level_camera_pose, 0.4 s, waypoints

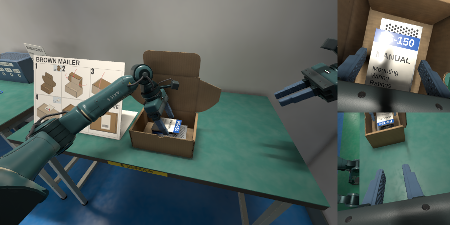R 333 231 376, -75 64 18, 22 -1 98, 30. L -2 377 433, 41 91 -9, -22 0 -98, 88. Base. Head 20 37. Camera 452, 0 60 80, 100 0 0
R583558344425564518522499598030 L499594358541591491478500402088 B500500500 E500500

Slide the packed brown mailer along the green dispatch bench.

L511592355541591491478500402088
